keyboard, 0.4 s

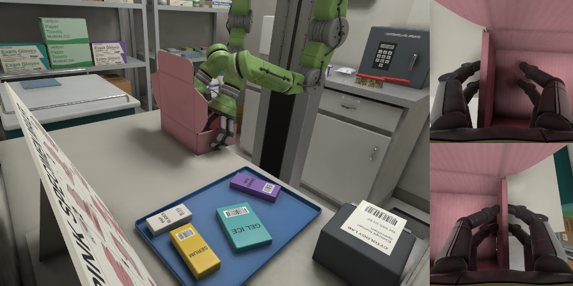R -121 354 898, -56 79 -23, -60 -20 77, 4, tips 19 -7 144, 18 13 145, -18 8 144, -18 -12 142. L 0 371 734, -35 88 -33, -64 3 77, 60, tips 18 38 146, 18 -38 146, -18 -38 147, -18 38 146. Base. Camera 1279, 2 46 89, 100 -5 0

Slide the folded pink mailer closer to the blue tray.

R> w1 x4 thumb 0 -1 1 index 0 1 0 middle 0 2 2 ring 0 -1 1
